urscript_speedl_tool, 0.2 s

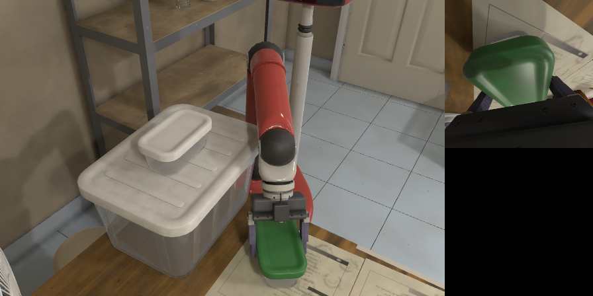R 116 716 590, 3 89 -45, 100 0 6, 97. Camera 761, 0 60 80, 100 1 0

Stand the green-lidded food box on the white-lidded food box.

speedl(in_tool([-0.060, -0.002, -0.121, 0.00, 0.00, 0.00]), a=5)
rq_move(53)
